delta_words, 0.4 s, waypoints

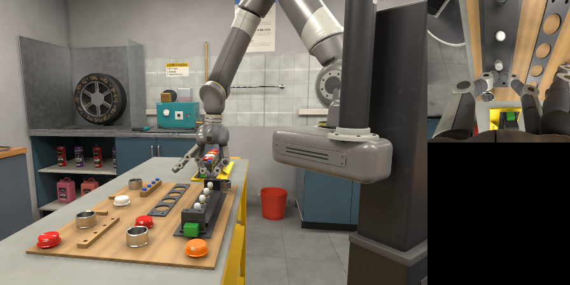R -12 260 1005, -6 100 1, -99 -6 16, 0, tips 0 -11 176, 30 120 161, 0 9 178, -30 118 162. Base. Camera 369, 0 15 99, 100 1 0

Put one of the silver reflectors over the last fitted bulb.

R right 33 down 13 away 81 tipaway 0 open 64t500467500i500505496m500534500r500506495 B500500500
